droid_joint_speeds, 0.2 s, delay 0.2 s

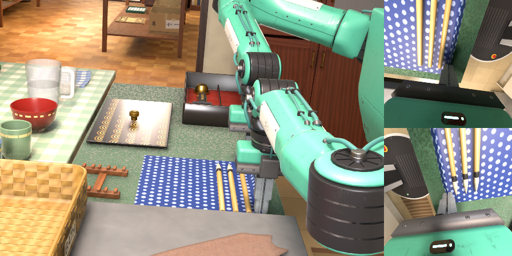R joints 102 24 -107 127 92 -74 10, 390 -44 740, -2 0 -100, 100 1 -2, 2. L joints 84 49 -90 135 85 -90 -3, 390 167 741, -1 -1 -100, -100 0 1, 2. Torso joints 420. Base. Camera 550 1092 1229, -2 -94 -35, -100 -1 8

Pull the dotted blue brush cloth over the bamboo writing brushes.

[-0.10, 0.03, 0.14, -0.54, 0.62, -0.25, -0.64, 0.95, 0.03, -0.12, 0.09, -0.57, 0.58, -0.18, -0.43, 1.00, 0.000, 0.000, 0.000, 0.00]
